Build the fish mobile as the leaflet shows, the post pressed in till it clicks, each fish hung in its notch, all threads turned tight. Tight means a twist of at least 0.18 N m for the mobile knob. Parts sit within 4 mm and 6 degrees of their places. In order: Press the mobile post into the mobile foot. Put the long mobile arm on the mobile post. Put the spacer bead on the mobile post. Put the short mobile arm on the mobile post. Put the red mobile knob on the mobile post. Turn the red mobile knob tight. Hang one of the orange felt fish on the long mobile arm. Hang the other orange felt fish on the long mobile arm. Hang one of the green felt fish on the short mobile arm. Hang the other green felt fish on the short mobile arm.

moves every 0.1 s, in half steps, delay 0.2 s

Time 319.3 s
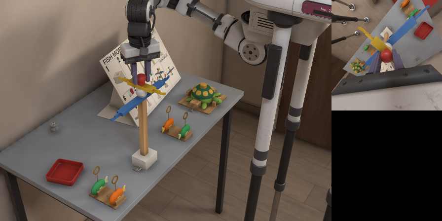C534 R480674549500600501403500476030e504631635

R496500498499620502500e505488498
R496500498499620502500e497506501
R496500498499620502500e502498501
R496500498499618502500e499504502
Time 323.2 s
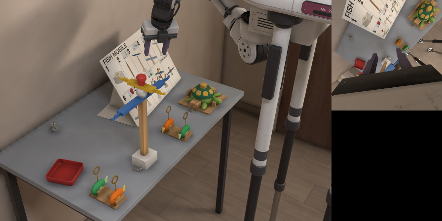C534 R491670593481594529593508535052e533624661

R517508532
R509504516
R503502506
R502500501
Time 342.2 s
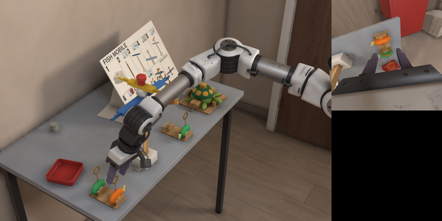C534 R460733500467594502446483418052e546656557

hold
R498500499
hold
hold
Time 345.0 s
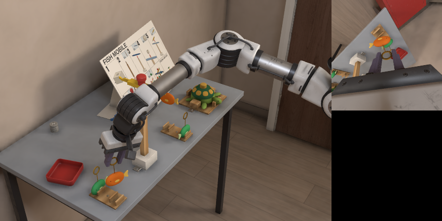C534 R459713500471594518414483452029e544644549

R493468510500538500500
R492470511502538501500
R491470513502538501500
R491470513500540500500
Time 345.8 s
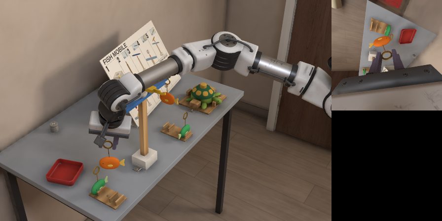C534 R456701505484594531402482505029e541641538

R497472519500540500500
R498472520502540501500
R500474521502536501500
R501478519500532500500
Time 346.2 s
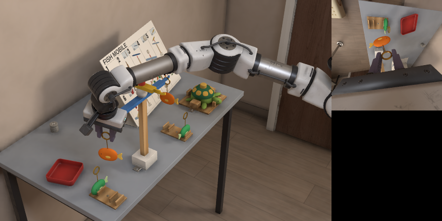C534 R455695508493594534407482531029e539640532

R504482518500528500500
R505484516500522500500
R508486515500516500500
R508490515500510500500
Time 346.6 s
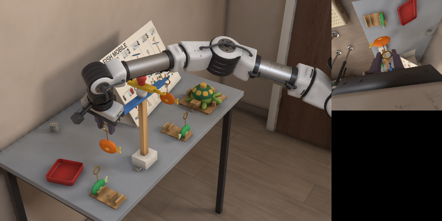C534 R456691512500594535415482549029e539640529

R506494510500506500500
R503498506
hold
R500500500
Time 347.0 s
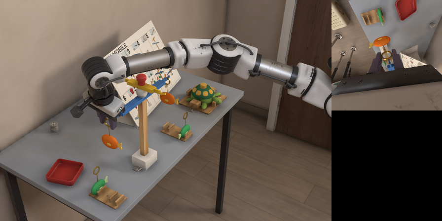C534 R457690514502594535418482553029e539639530

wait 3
R506500510500502500500
R510502519
R513502526500502500500
R514504524500502500500
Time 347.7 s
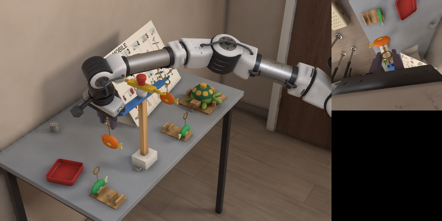C534 R457690515502594535418482554029e540638533

R513506518
R510510515
R506510510
R502510505
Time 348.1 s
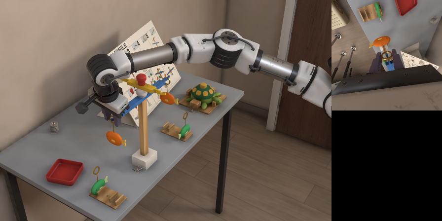C534 R460691520502594535418481555029e542638538

R500506500
R500504500
hold
hold
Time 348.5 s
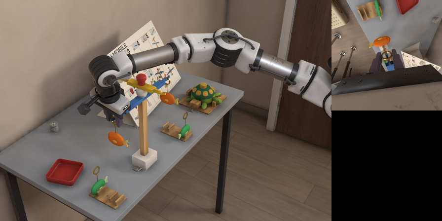C534 R460692521502594535418482555029e542638539

R500500500500500500513
hold
hold
hold
hold
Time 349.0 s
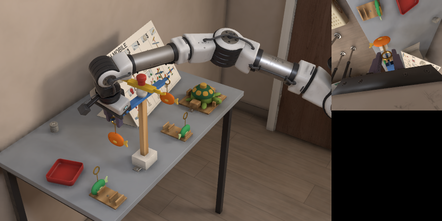C534 R460693521502594535418482555042e542638539

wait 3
R500476491
R499454481500498500510
R492450464502490496500
R485468456504478493500
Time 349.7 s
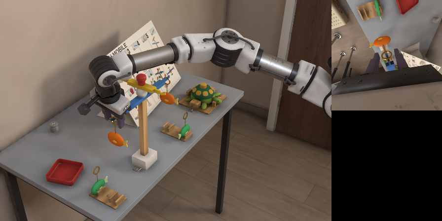C534 R460690520502594535418482555042e542636537

R481494456506468489500
R481512464508464489500
R482524470509462487500
R484526471509460487500
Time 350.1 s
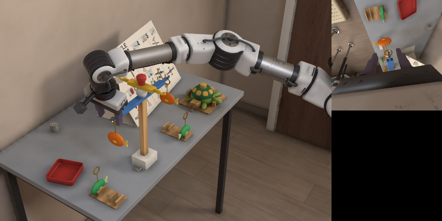C534 R458685512501593538410485540052e539637527

R485530474509460487500
R486532476508460489500
R487532477508460489500
R488532480508460489500
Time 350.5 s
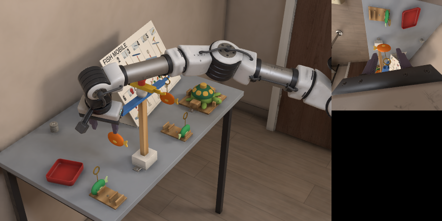C534 R455690506499590544401492513052e537641520

R490536481509462487500
R492538486508462486500
R493540487508462486500
R495540493508460489500
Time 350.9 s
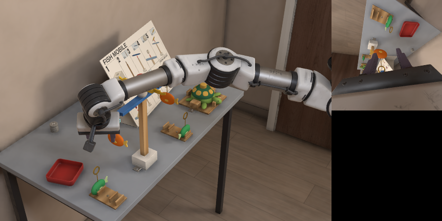C534 R452697502494587548401501486052e536644517

R495542493508460489500
R495542497508462489500
R496542500508462486500
R494542506509462487500
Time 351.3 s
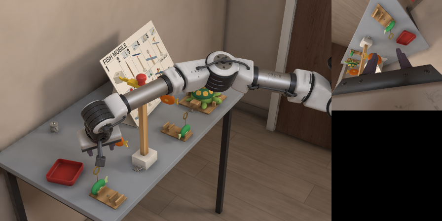C534 R451705500488585551409511460052e535647519

R493540510508460486500
R490540510507460488500
R489536512508464489500
R489534512508466489500
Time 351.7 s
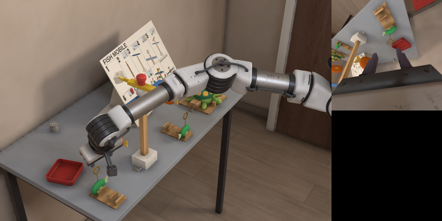C534 R450714501482584552425522438052e535650522

R488530514507470490500
R490528515504476493500
R492528514503484495500
R492524514
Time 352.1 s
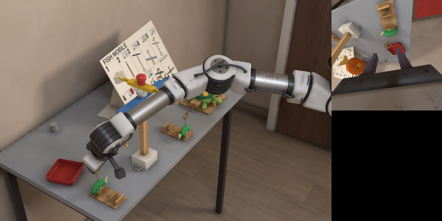C534 R448720504477583551443531424052e535652524

R494516511
hold
R500502500500498500500
hold
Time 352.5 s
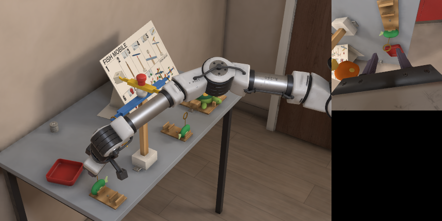C534 R446725506476583551447533422052e535654525

hold
hold
R494518511
R490534519497500501500
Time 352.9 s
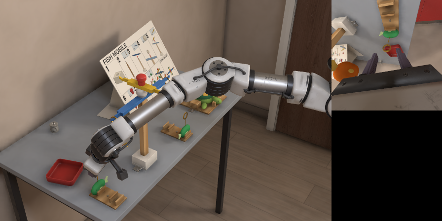C534 R446725506475583551448533421052e535654525

R488544526
R489536524
R493528517
R494518511
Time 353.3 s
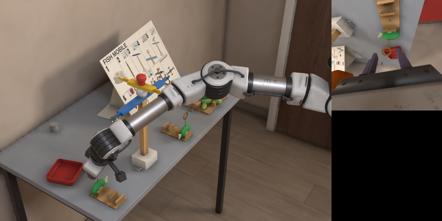C534 R444732511475583550448532421052e535658526

R496510507
R498506504
hold
hold
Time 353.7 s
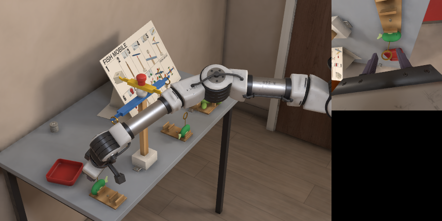C534 R443735512475583550448532421052e535660526

hold
R500500500500500500473
hold
hold
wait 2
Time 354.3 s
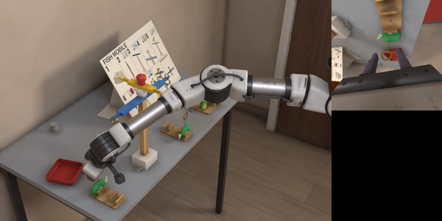C534 R443735512475583550448532421036e535660526

hold
R500500500500500500495
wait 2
R500476500
R499448497
R495422479
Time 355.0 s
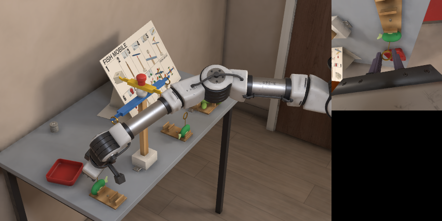C534 R443734512475583550448532421029e535660526

R493414458
R508416436
R529424429
R559436437
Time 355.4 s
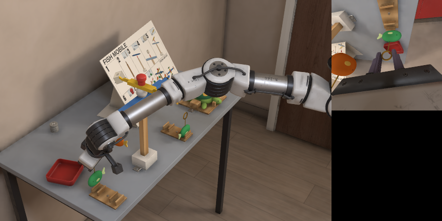C534 R443717505475583550448532421029e535652522

R583446452501500498500
R601458473
R610466489
R613470509
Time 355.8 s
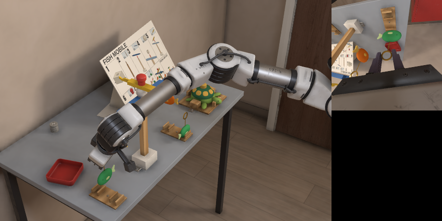C534 R458706495474583550448532421029e538640527

R613472523e536466581
R609472539e540474585
R603472549501500498500e547474585
R595468560e551484587
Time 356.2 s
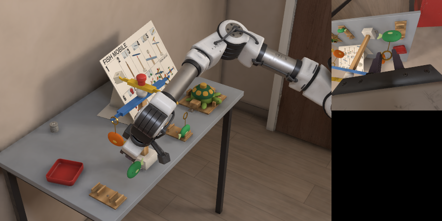C534 R480700498474583550448532420029e546631543

R588464568e557488588
R574458581e568478585
R560452587502502496500e570486581
R541450588e564504578
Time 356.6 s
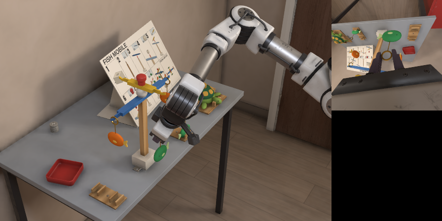C534 R498692512474583550449532420029e558626560

R524452586e561504567
R509458575
R499462561
R491474543500500500500
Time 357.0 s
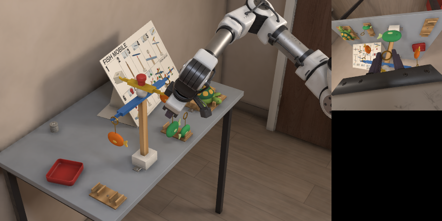C534 R503683528476583550449533421029e570626573

R488486530
R491496516
R496498507
hold
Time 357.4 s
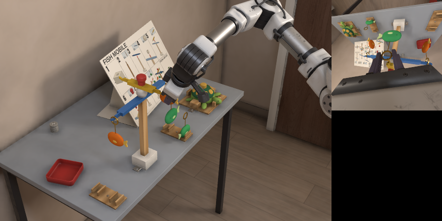C534 R501679535476583550449533421029e574625576

hold
hold
R493500505
R485500510
R479500514
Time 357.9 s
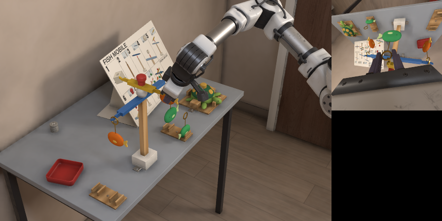C534 R501679535476583550449533421029e574625576

R479500514497500501500
R482502513
R483504514
R485508510
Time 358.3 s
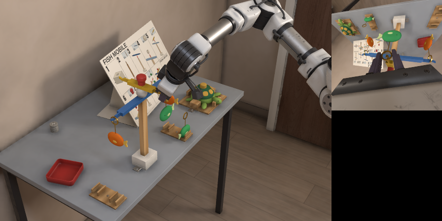C534 R497679538476584549448532420029e573626576

R487508507
R491508504
R496508503
hold
